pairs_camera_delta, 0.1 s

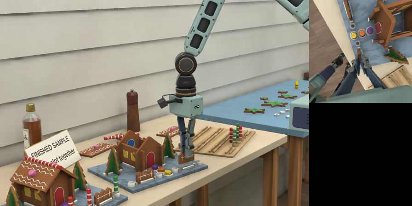R 102 153 1522, 3 98 22, -63 -15 76, 6. Base. Camera 549, -3 -98 -22

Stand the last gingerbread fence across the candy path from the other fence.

position x=+1 y=+5 z=+4 grip=-2 | base forward=+0 left=+0 turn_left=+0.0
